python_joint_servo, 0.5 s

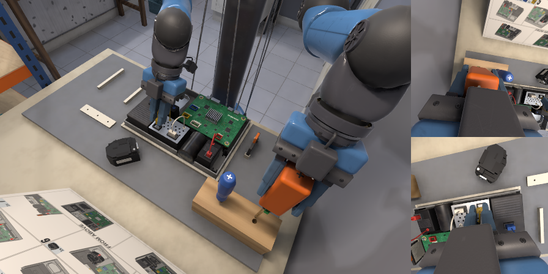R joints -23 17 88 -11 -88 32, 576 -51 109, 34 -7 -94, -18 -98 1, 14. L joints 6 39 76 6 -92 -15, 728 253 249, 40 -7 -91, -18 -98 0, 46. Torso joints 804. Camera 888 158 564, -55 -13 -82, -35 93 9
right.servo_j([-0.404, 0.295, 1.543, -0.195, -1.543, 0.557])
right.gripper.move(0.014)
left.servo_j([0.096, 0.686, 1.328, 0.112, -1.608, -0.254])
left.gripper.move(0.046)
torso.move(0.804)

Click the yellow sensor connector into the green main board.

right.servo_j([-0.545, 0.213, 1.652, -0.235, -1.600, 0.684])
right.gripper.move(0.000)
left.servo_j([0.098, 0.677, 1.244, 0.112, -1.516, -0.265])
left.gripper.move(0.036)
